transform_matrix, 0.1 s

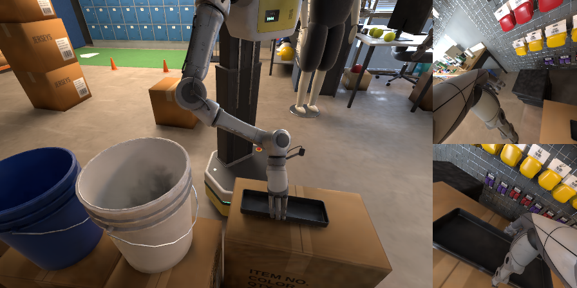R 519 -289 602, 8 9 -99, 70 -71 0, 95, tips 9 -8 134, 25 103 137, 7 102 136, -11 103 132. L 681 -52 1096, 0 0 -100, -100 0 0, 104, tips 9 10 133, 25 -112 135, 6 -113 135, -11 -113 131. Camera 808 -735 1231, -68 43 -59, 54 84 -2
right matrix: 0.706 0.704 0.080 0.519 0.699 -0.710 0.086 -0.289 0.118 -0.004 -0.993 0.602; gripper: 0.095; thumb: 0.009 -0.008 0.134; index: 0.025 0.103 0.137; middle: 0.007 0.102 0.136; ring: -0.011 0.103 0.132
left matrix: 0.000 -1.000 -0.002 0.681 -1.000 0.000 0.002 -0.052 -0.002 0.002 -1.000 1.096; gripper: 0.104; thumb: 0.009 0.010 0.133; index: 0.025 -0.112 0.135; middle: 0.006 -0.113 0.135; ring: -0.011 -0.113 0.131

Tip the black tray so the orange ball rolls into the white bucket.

right matrix: 0.706 0.704 0.082 0.518 0.699 -0.710 0.078 -0.289 0.113 0.002 -0.994 0.592; gripper: 0.080; thumb: 0.003 0.030 0.136; index: 0.024 0.091 0.139; middle: 0.006 0.090 0.136; ring: -0.010 0.097 0.133
left matrix: 0.000 -1.000 -0.001 0.680 -1.000 0.000 0.001 -0.052 -0.001 0.001 -1.000 1.096
